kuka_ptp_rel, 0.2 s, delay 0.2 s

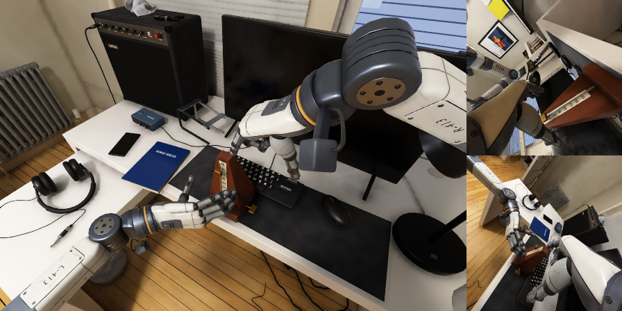R joints 86 64 -54 134 -92 84 -159, 363 -140 1038, 12 -13 -98, 70 71 -1, 72, tips 15 -12 123, 16 106 124, 6 44 74, -10 40 66, -21 39 60. L joints 27 36 -50 98 -46 37 -1, 435 -51 894, 71 -70 0, 70 71 1, 96, tips 15 13 123, 21 -106 124, 4 -105 126, -12 -105 122, -28 -100 105. Torso joints 520. Camera 119 -21 1315, 69 -18 -70, -26 -97 0

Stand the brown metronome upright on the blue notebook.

R: GRIP(72.1)
L: PTP_REL {A1 3.40, A2 -4.48, A3 -1.61, A4 -4.86, A5 -0.75, A6 -0.05, A7 1.13}
L: SET_little({little_x -0.4, little_y -1.2, little_z -0.9})
